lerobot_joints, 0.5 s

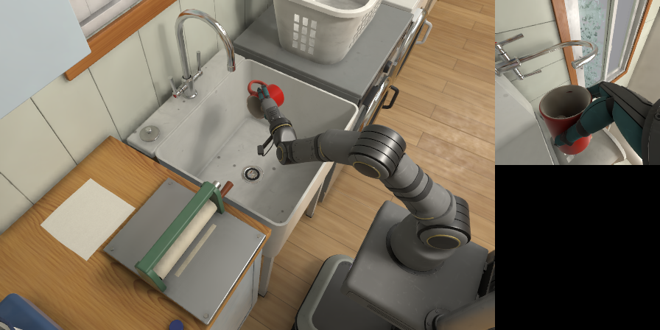R joints -17 42 -24 106 49 -59 -27, 620 -160 61, 53 -66 -53, 54 -22 81, 70, tips 13 -4 105, 18 81 107, 3 78 106. Torso joints 533. Camera 243 532 875, 30 -47 -83, -84 -54 0
{"j1.pos": -17.1, "j2.pos": 42.1, "j3.pos": -23.5, "j4.pos": 106.2, "j5.pos": 49.0, "j6.pos": -59.0, "j7.pos": -27.2, "grip.pos": 87, "thumb_x.pos": 12.7, "thumb_y.pos": -3.7, "thumb_z.pos": 105.0, "index_x.pos": 17.6, "index_y.pos": 80.5, "index_z.pos": 106.5, "middle_x.pos": 3.3, "middle_y.pos": 77.9, "middle_z.pos": 105.9, "t1.pos": 533.2}

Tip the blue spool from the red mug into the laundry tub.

{"j1.pos": -18.6, "j2.pos": 52.6, "j3.pos": -27.2, "j4.pos": 97.4, "j5.pos": 52.6, "j6.pos": -59.7, "j7.pos": -48.1, "grip.pos": 69, "thumb_x.pos": 11.7, "thumb_y.pos": 39.3, "thumb_z.pos": 102.0, "index_x.pos": 16.5, "index_y.pos": 56.2, "index_z.pos": 107.4, "middle_x.pos": 3.6, "middle_y.pos": 58.2, "middle_z.pos": 103.4, "t1.pos": 533.4}
